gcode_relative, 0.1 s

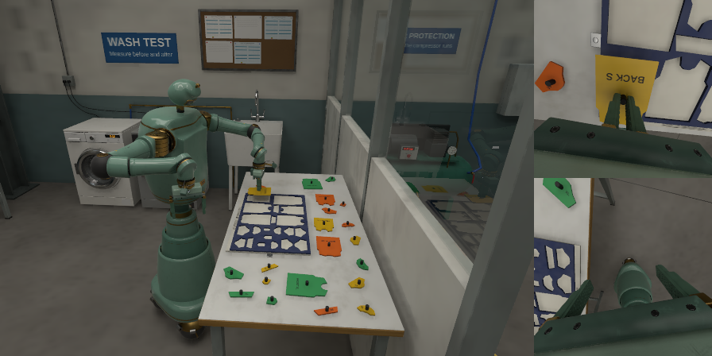R 298 -439 176, 0 0 -100, -82 -57 0, 110. L 439 111 65, 0 1 -100, 9 -100 0, 11. Base. Camera 897 -1498 827, -23 89 -39, 97 25 1

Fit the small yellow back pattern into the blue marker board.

T2 G91 G1 X-0.6 Y-0.9 Z-6.3 A0.0 B0.0 C0.0 S0.0
